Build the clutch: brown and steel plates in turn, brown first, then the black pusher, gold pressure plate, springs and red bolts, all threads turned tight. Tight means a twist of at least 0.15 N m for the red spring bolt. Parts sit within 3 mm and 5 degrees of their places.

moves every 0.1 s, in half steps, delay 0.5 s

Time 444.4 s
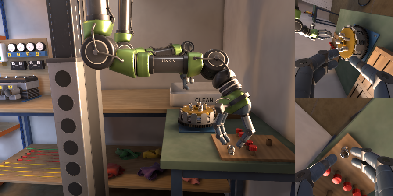C512 R562567400500600500432500573024t500479646i512520647m488520647e464498419 L549539508498548412486587548020t500519646i512482646m488482647e470498526

Rt500503499i500498499m500498499
R498496500t500507497i500496498m500496498
R498482500t500512495i500494497m500494497
R499466504i500493497m500493497
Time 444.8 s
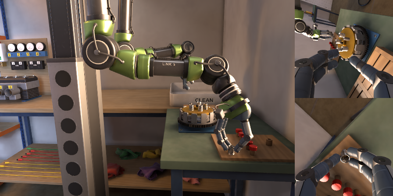C512 R562570400500600500432500573011t500486646i512514647m488515647e465498419 L549539508498548412486587548020t500519646i512482646m488482647e470498526

R494458531i500491497m500492497
R492456562
R488456590
R485452605502500502500
R482452611
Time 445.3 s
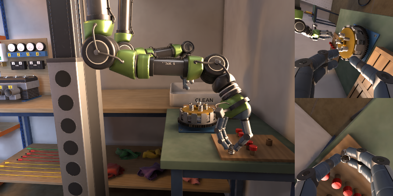C512 R562569400500600500432500573009t500487645i512513647m488514647e465498419 L549539508498548412486587548020t500519646i512482646m488482647e470498526

R482452613
R480452613502500502500
R480452613
R478454614504500503500
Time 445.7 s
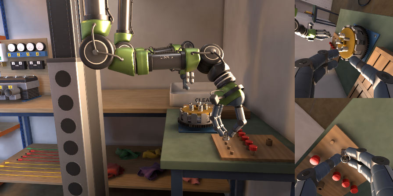C512 R560561411500600499432500573008t500488645i512513647m488514647e463498419 L549539508498548412486587548020t500519646i512482646m488482647e470498526

R477458614
R473464616
R471470617
R469482617
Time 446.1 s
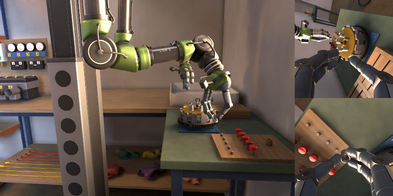C512 R558554429499600500432499573008t500488645i512513647m488514647e463498418 L550539508498548412486587548020t500519646i512482646m488482647e470498526

R467492615502500502500
R466506607
R468514593
R478514561
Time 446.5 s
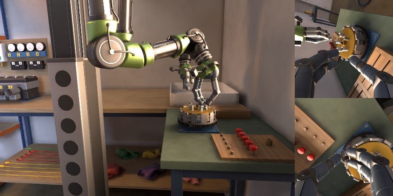C512 R554547449498600501432498573008t500488645i512513647m488514647e468498420 L549539508498548412486587548020t500519646i512482646m488482647e470498526

hold
hold
hold
hold
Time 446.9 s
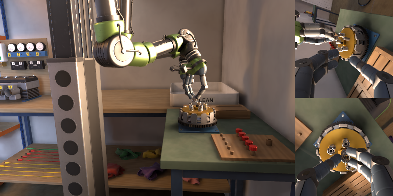C512 R549545469498600501432497573008t500488645i512513647m488514647e473498425 L549539508498548412486587548020t500519646i512482646m488482647e470498526

hold
hold
hold
R498498496
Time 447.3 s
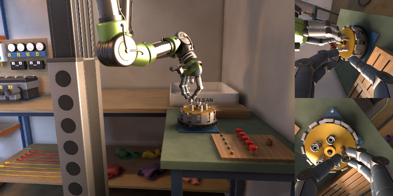C512 R546547477497600502432497573008t500488645i512513647m488514647e475498427 L549539508498548412486587548020t500519646i512482646m488482647e470498526

hold
hold
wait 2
R498504500
R498508500502500498500
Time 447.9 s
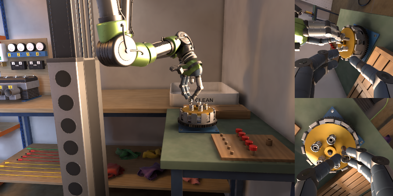C512 R546547477497600502432497573008t500488645i512513647m488514647e475498427 L549539508498548412486587548020t500519646i512482646m488482647e470498526

R498516500
R498522498
R498528498
R498528498
R498520498
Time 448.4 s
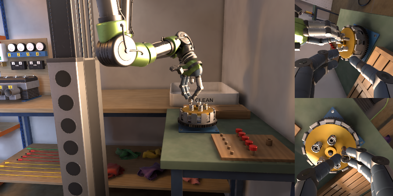C512 R546547477497600502432497573008t500488645i512513647m488514647e475498427 L549539508498548412486587548020t500519646i512482646m488482647e470498526

Rt500509497i500491496m500491497
R498502500
hold
hold
